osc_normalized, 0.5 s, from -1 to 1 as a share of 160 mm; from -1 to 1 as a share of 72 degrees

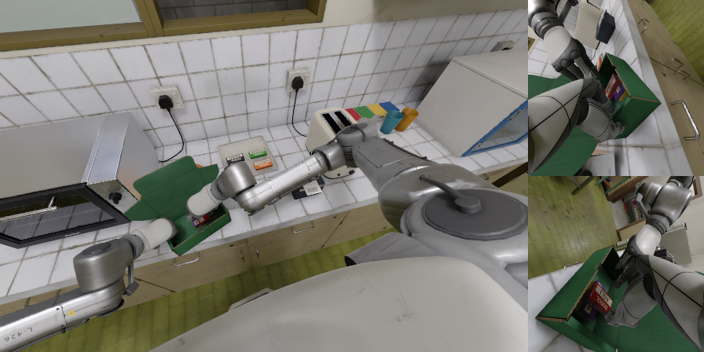R 492 49 92, 47 17 -87, -26 96 4, 32, tips 13 17 134, 16 84 135, 7 47 80, -11 43 71. L 468 177 63, 48 15 -87, -30 95 0, 0, tips 17 -38 134, 18 -58 135, 7 -49 67, -12 -47 60. Base. Head -23 53. Camera 124 -28 693, 55 -24 -80, -39 -92 0

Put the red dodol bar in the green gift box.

[-0.016, -0.031, 0.081, 0.000, 0.000, 0.000, 0.39, 0.000, 0.000, 0.000, 0.000, 0.000, 0.000, 0.000, 0.000, 0.000, 0.000, 0.000, 0.000, 0.000, 0.000, 0.000, 0.000, 0.000, 0.000, 1.00, 0.000, 0.000, 0.000, 0.000, 0.000, 0.000, 0.000, 0.000, 0.000, 0.000, 0.000, 0.000, 0.000, 0.000, 0.000, 0.000, 0.000]
